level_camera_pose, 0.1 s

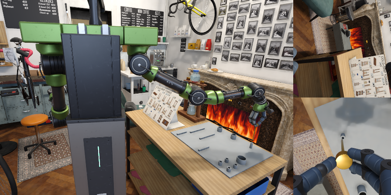R 712 468 964, 1 100 0, -97 1 -25, 15, tips 0 -16 144, 12 16 146, -12 17 146. L -535 417 1401, 62 40 68, 55 -84 0, 126, tips 0 75 145, 12 -74 147, -12 -74 147. Base. Camera 657, 1 31 95, 100 -2 0
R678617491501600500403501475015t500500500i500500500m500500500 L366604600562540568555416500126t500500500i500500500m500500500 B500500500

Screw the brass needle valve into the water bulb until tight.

R678611491501600500403501475001t500521490i500483493m500484493 L366598600562540568555416499126
